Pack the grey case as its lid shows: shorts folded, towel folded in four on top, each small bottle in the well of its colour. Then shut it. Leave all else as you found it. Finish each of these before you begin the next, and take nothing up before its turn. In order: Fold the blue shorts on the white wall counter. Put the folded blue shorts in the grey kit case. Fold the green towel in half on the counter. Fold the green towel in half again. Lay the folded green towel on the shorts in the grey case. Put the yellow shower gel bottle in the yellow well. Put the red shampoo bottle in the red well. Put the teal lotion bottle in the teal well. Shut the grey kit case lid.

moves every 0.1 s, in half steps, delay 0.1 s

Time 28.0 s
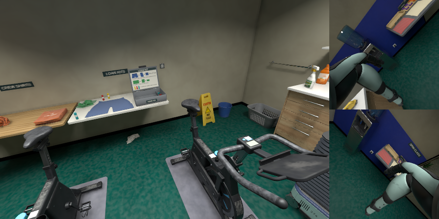C528 R796584307500600500529500404081t513490603i518589604m503590605e747585371 L885595313501600500471500596081t513510603i518411604m503410605e937575376

B520500500
B517500500
B514500500
B510500500
B506500500
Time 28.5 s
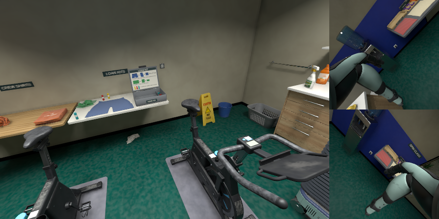C528 R799584297500600500529500404081t513490603i518589604m503590605e750585361 L888595303501600500471500596081t513510603i518411604m503410605e940575366

hold
B502500498
B505500494
B510500490
B515500485
